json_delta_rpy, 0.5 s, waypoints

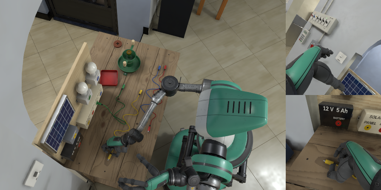R 589 237 19, 6 53 -85, 99 -12 0, 13, tips 17 28 106, 17 67 108, 6 43 74, -10 41 66, -22 39 60. L 429 350 503, 96 -24 -13, -27 -90 -33, 96, tips 15 12 123, 21 -106 124, 4 -106 125, -13 -107 122, -28 -104 102. Base. Camera 382 490 1423, 9 -42 -90, -96 -28 4

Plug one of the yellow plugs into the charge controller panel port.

{"right": {"position": {"x": 2.2, "y": 5.4, "z": -22.9}, "rotation": {"roll": 0.1, "pitch": -0.1, "yaw": 0.0}, "thumb": {"thumb_x": -0.1, "thumb_y": -0.1, "thumb_z": 0.0}, "index": {"index_x": 0.2, "index_y": 0.6, "index_z": 0.3}, "middle": {"middle_x": 0.0, "middle_y": 0.1, "middle_z": -0.7}, "ring": {"ring_x": 0.0, "ring_y": 0.0, "ring_z": 0.2}, "little": {"little_x": 0.7, "little_y": 0.4, "little_z": -0.5}}, "left": {"position": {"x": 0.0, "y": -0.4, "z": 0.2}}, "base": {"forward": 0.1, "left": 0.0, "turn_left": 0.0}}
